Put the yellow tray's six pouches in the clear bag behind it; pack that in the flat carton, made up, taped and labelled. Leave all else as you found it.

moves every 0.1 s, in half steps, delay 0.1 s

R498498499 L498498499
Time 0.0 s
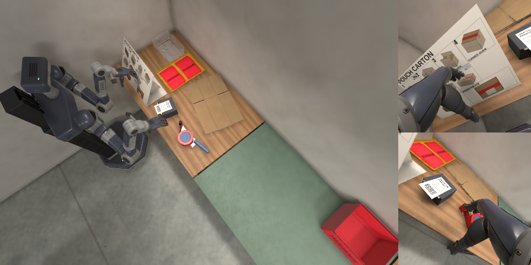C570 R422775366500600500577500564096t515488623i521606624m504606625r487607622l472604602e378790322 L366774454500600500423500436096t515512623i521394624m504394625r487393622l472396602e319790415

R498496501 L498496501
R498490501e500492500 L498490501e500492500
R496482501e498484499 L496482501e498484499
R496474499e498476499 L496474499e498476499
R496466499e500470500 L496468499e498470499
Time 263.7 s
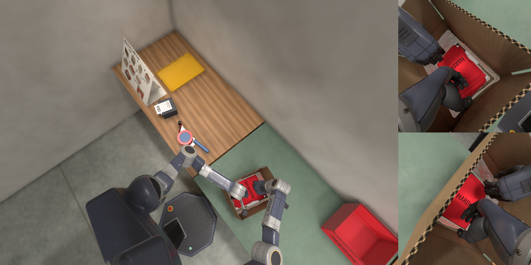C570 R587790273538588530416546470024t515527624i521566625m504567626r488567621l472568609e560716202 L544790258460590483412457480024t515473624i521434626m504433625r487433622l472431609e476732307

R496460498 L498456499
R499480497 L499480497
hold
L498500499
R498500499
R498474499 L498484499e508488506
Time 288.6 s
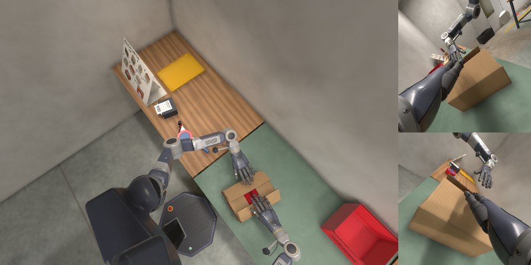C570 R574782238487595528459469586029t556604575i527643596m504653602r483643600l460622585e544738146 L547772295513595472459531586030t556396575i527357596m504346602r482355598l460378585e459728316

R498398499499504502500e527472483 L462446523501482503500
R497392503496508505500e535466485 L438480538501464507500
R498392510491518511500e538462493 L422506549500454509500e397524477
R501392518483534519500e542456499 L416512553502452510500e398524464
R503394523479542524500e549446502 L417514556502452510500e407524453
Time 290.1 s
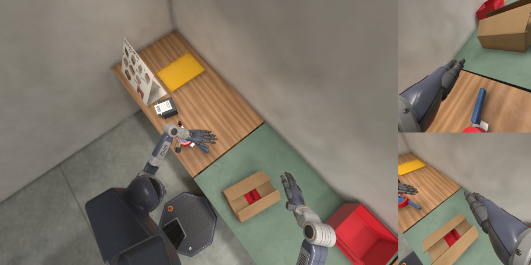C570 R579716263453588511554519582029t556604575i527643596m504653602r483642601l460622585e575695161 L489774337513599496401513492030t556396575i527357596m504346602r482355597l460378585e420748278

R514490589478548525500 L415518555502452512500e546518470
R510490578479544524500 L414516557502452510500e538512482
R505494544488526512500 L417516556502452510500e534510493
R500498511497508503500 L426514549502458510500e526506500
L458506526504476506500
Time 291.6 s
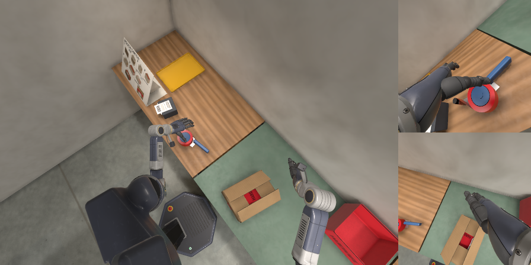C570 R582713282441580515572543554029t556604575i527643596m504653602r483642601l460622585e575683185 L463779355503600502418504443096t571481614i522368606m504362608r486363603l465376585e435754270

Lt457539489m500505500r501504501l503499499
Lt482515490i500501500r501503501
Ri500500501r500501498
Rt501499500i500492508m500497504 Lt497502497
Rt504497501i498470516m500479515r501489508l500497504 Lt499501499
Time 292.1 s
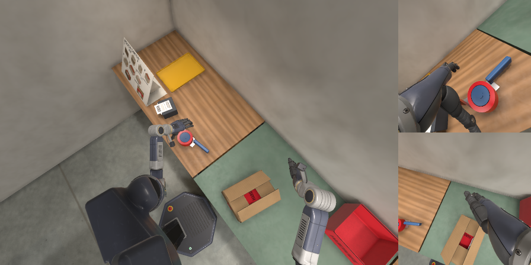C570 R582714282441580515572543554029t556604575i527644597m504653602r483641602l460622585e575683185 L463779356503600502418504443096t516536607i521370607m504370609r488369604l469376585e435754270

Rt505496502i497449512m500455517r502468513l503482512
Rt506495503i497452501m500441506r503447507l505465512
Rt506495503i499467492m500454495r503451495l506459504
Rr502472492l505467496
Rm500492496l503482495
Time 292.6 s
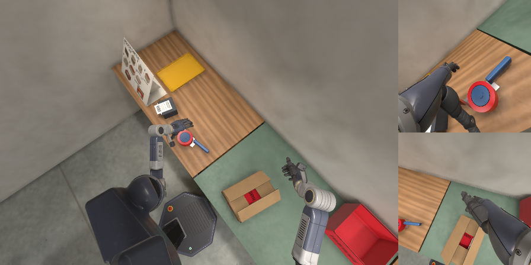C570 R582713282441580515572543554000t563598578i523583606m504589613r487585609l466582596e575683185 L463779356503600502418504443096t515536606i521370607m504370609r488369604l470376585e435754270

Rt501498501r500496498l501492498
Rl500496498 L499502497t500499500r500502502l500500499
L499516497t500497502i500502501m500501500
L501530498t500497503i500503503m500503503r500503503l500500501e518504495
L501538498t500496503i500502502m500502501e525506493
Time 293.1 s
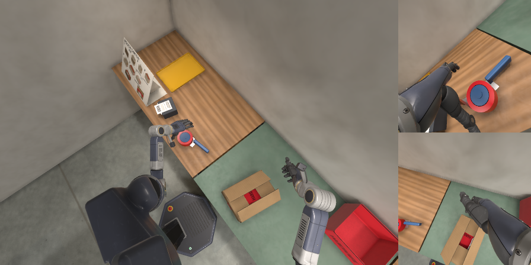C570 R582713282441580515572543554000t564595579i524581604m504585611r487578606l468569591e575683185 L463782356503600502418504443096t515535607i521371607m504371609r488370606l470378587e435754269

L502540496t500490506i500505503m500503501l500499499e521504492
L499544497t500499501i500501501m500501501e517502490
L499550497t500495503i500503502m500502501e517502492
L499554497t500504498i500499500m500499500
L499554497t500504497i500498499m500499500
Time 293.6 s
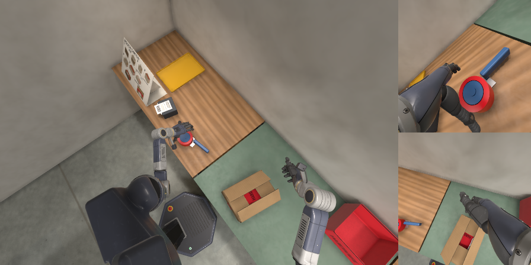C570 R582714282441580515572543554000t564595579i524581604m504585611r487578606l468569591e575683185 L463795355503600502418504443096t515529612i521375611m504374611r488372607l470377586e441755267

L499554497t500505497i500498499
L499550497
L499530497
hold
hold
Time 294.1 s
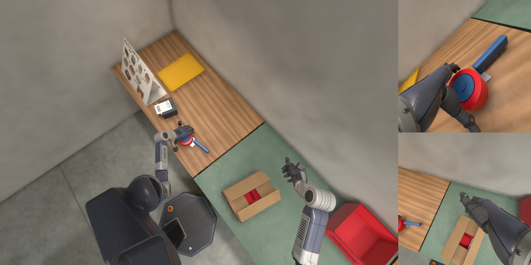C570 R582714282441580515572543554000t564595579i524581604m504584611r487578606l468569591e575683185 L463807355503600502418504443096t515533609i521373610m504372611r488372607l470377586e442755266

Lt500498503i500504504m500505504r500505504l501504504
Lt500495504i500505504r500506505l501505505
Li500506504m500505504r500506504l501504504
Li500507505m500505504r500506504l501502502
Lm500505504r499506504l501502502
Lt500499501i500504503m500505504l501502503
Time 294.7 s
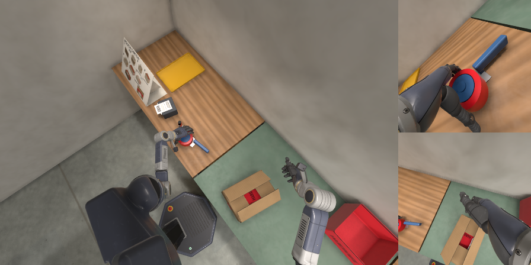C570 R582714282441580515572543554000t564595579i524581604m504585611r487578606l468569591e575683185 L463807355503600502418504443096t515529613i521380615m504378616r488379613l471382591e442755266

Lt500503498i500502501m500506504r500505503l500503503
Lt500504497i500501500m500506503r500505503l500504504
Lm500506503l500505504
Lm500505503r500504503l500505504
Li500499500m500504503r500504503
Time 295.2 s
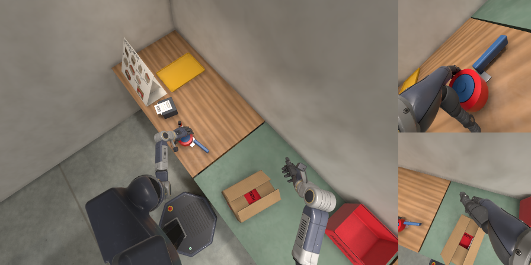C570 R582714282441580515572543554000t564595579i524581604m504585611r487578606l468569591e575683185 L463807355503600502418504443096t515532611i521383617m504387621r487387618l472387596e442755266

Lt500497502i500502501m500501500r500502501l500503502
Lt500487508i500508504m500504500
Lt501474512i500516505m500509500
Lt502465512i500520506m500512501
Lt502470507i500517504
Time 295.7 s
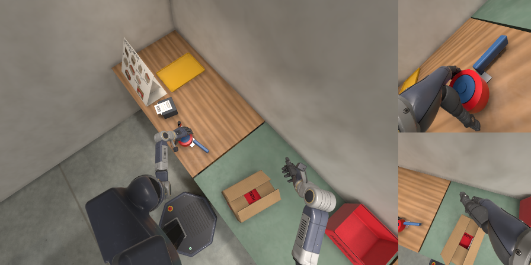C570 R582714282441580515572543554000t564595579i524581604m504585611r487578606l468569591e575683185 L463807355503600502418504443096t515520619i521388620m504392623r487390620l472392600e442755266

Lt501469504i499522506m500514503r500506502l500505504
Lt501465502i499524507m500516503r500510502l500508505
Li499526507m500517502
Lt500465501r500506501
Li499528506r500502500
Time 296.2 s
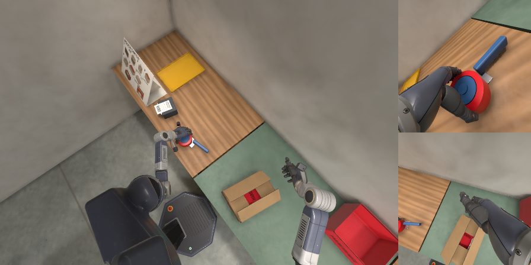C570 R582713282441580515572543554000t564595579i524581604m504585611r487578606l468569591e575683185 L463806355504600503418505443096t516510622i521392622m504397625r487398621l472399604e442755266

hold
hold
L501484498i499531507r500507501
L501460498
L500426500
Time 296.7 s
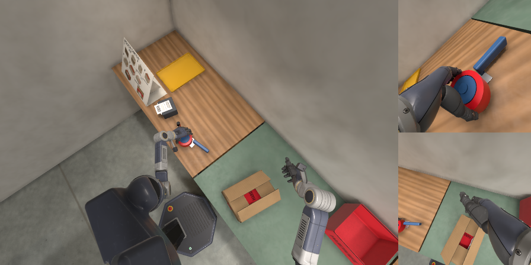C570 R582714282441580515572543554000t564595579i524581604m504584611r487578606l468569591e575683185 L463805355504600502418504443096t516508623i522389622m503395625r487400621l472400605e442755266

L501398498
L504388495t498468500m502519500
L511392490i497535507r502507501
L526408481502504494500
L539424471506508492500
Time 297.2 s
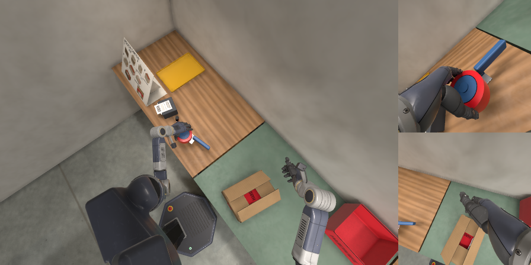C570 R582713282441580515572543554000t564595579i524581604m504584611r487578606l468569591e575683185 L464780354503600502418504443096t517508624i522387621m503394625r486400622l472400605e441755269

L554436460507512488500
L564444454508512486500t496469500i497535507
L570448450509512484500
L571450448509514484500
L572452449511514485500
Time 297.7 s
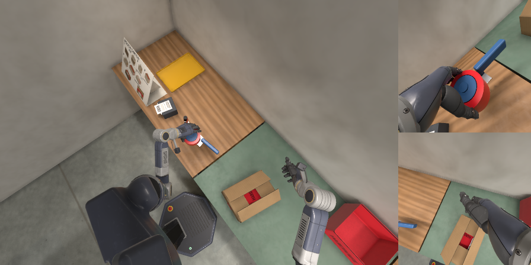C570 R582714282441580515572543554000t564595579i524581604m504584611r487578606l468569591e575683185 L480764344514599509414517452096t517507624i522387621m503393625r486400622l472400605e443755264

L572452449510512487500t495469500i497536507m503520500
L571452448508512486500
L570452450509514484500
L572452450509514484500t494470500i497535507r503508501
L572450449509512484500
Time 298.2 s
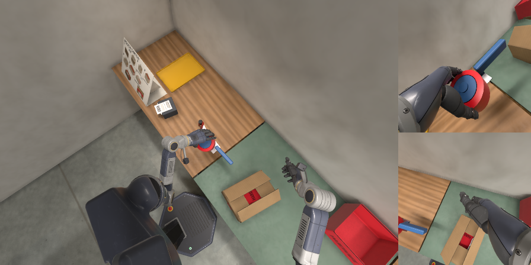C570 R582714282441580515572543554000t564595579i524581604m504584611r487578606l468569591e575683185 L501751331528595515412532465096t517507624i522387621m503393625r487400622l472400605e446756257

L571452448509512484500
L570452450511514485500
L570452450511514485500i496536507
L570452450509512484500
L572452450509512484500
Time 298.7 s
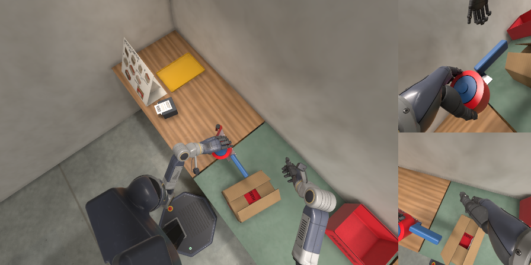C570 R582714282441580515572543554000t564595579i524581604m504584611r487578606l468569591e575683185 L522738317542588519413546480096t513508623i522390622m504395625r487400622l472400605e445756257

L572452450511514485500e491498551
L570450450511514485500t500469501i495532506r502508501e495496561
L563456455508512486500e502494562
L540472469505508489500e505496539
hold
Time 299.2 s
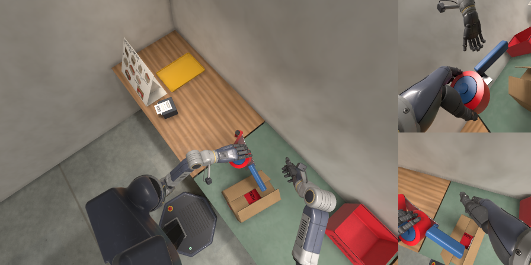C570 R582714282441580515572543554000t564595579i524581604m504584611r487578606l468569591e575683185 L543725304556580521419558495096t514509623i522389622m504395625r487401622l472400605e444755271

hold
hold
L496496498
hold
B499497501
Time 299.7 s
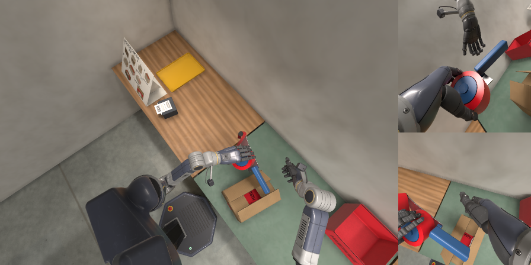C570 R582713282441580515572543554000t564595579i524581604m504584611r487578606l468569591e575683185 L545724303558579521420560496096t515509623i522390622m504395625r487401622l472400605e444755272

B496487506
L497496497 B492475513
B489463519
Lt498470500i495534506m503518500r503508501 B486453524
B484446528
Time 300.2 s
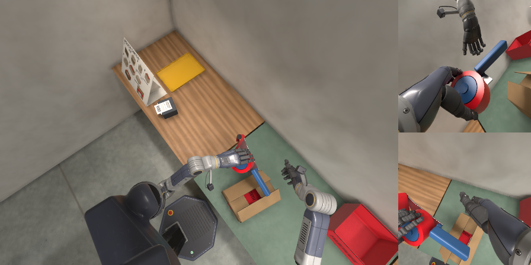C570 R581714277441580513570543556000t564595579i524581604m504585611r487578606l468569591e579683179 L543724297557579523420560493096t515509623i522390622m504395625r487402622l472400605e445755261

B483443529
B483443529
R498500503 B484446528
B486452525
B489462520
